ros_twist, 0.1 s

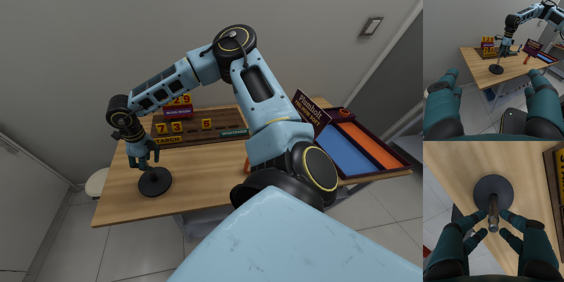R 467 -187 973, 0 0 -100, 34 -94 0, 21, tips 19 -19 131, 19 18 131, -19 18 131, -19 -19 131. L 454 262 1114, 19 -95 -26, -95 -24 18, 112, tips 19 66 131, 19 -66 131, -19 -66 131, -19 66 131. Base. Head -54 47. Camera 100 -63 1427, 40 -55 -73, -81 -59 0

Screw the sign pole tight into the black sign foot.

right_twist: {linear: {x: 0.035, y: -0.022, z: 0.003}, angular: {x: 0.00, y: 0.01, z: 2.15}}
right_gripper: {position: 0.021}
right_thumb: {thumb_x: 0.000, thumb_y: 0.000, thumb_z: 0.000}
right_index: {index_x: 0.000, index_y: 0.000, index_z: 0.000}
right_middle: {middle_x: 0.000, middle_y: 0.000, middle_z: 0.000}
right_ring: {ring_x: 0.000, ring_y: 0.000, ring_z: 0.000}
left_twist: {linear: {x: 0.000, y: 0.000, z: 0.000}, angular: {x: 0.00, y: 0.00, z: 0.00}}
left_gripper: {position: 0.112}
left_thumb: {thumb_x: 0.000, thumb_y: 0.000, thumb_z: 0.000}
left_index: {index_x: 0.000, index_y: 0.000, index_z: 0.000}
left_middle: {middle_x: 0.000, middle_y: 0.000, middle_z: 0.000}
left_ring: {ring_x: 0.000, ring_y: 0.000, ring_z: 0.000}
cmd_vel: {linear: {x: 0.000, y: 0.000}, angular: {z: 0.00}}
head: {pan: 0.00, tilt: 0.00}
